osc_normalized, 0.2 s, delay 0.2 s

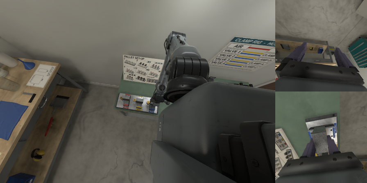R 51 -293 160, 0 -7 -100, -2 100 -7, 40. L 337 423 305, 36 22 -91, -14 97 18, 94. Base. Head -80 69. Camera 170 -55 997, 6 -36 -93, -98 -17 0

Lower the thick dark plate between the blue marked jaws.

[0.015, -0.004, -0.021, 0.000, 0.000, 0.000, 0.37, 0.000, 0.000, 0.000, 0.000, 0.000, 0.000, -1.00, 0.000, 0.000, 0.000, 0.000, 0.000]
